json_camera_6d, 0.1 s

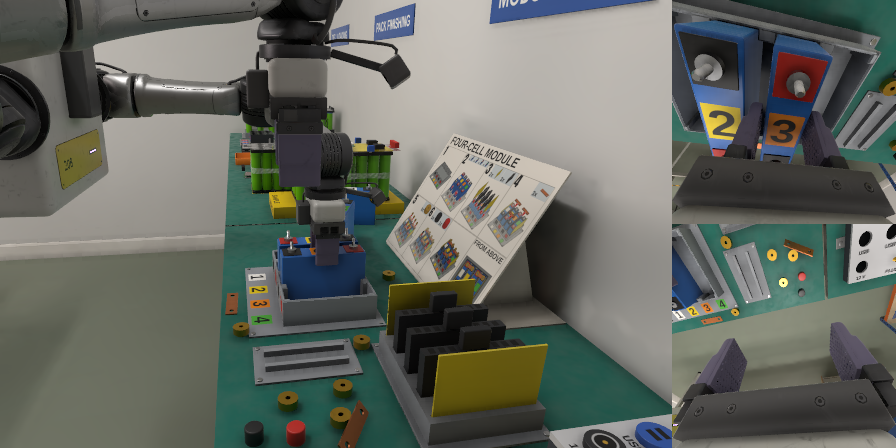R -42 -64 506, -2 95 32, 15 32 -94, 94. L -21 50 851, -2 95 32, 20 31 -93, 46. Base. Camera 1164, 2 -95 -32
{"right": {"position": [-0.042, -0.064, 0.506], "rotation": [0.989, -0.028, 0.145, 0.147, 0.315, -0.938], "gripper": 0.094}, "left": {"position": [-0.021, 0.050, 0.851], "rotation": [0.980, -0.042, 0.195, 0.198, 0.315, -0.928], "gripper": 0.046}, "base": [0.000, 0.000, 0.000]}

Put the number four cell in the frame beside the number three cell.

{"right": {"position": [-0.042, -0.064, 0.506], "rotation": [0.989, -0.028, 0.145, 0.147, 0.315, -0.938], "gripper": 0.094}, "left": {"position": [-0.020, 0.018, 0.841], "rotation": [0.980, -0.040, 0.195, 0.197, 0.316, -0.928], "gripper": 0.058}, "base": [0.000, 0.000, 0.000]}
